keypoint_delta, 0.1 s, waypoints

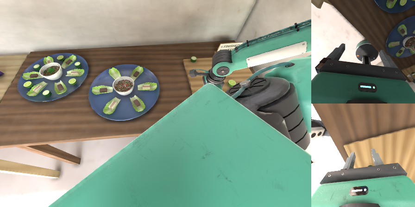R 237 549 383, -1 100 0, -2 0 100, 51. L -513 292 225, 0 100 0, 76 0 64, 110. Head -40 58. Camera 642, 0 85 53, 100 0 0

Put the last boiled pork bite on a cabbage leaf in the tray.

R561500486518500501487500497 L500500499500501501501501499 E501500
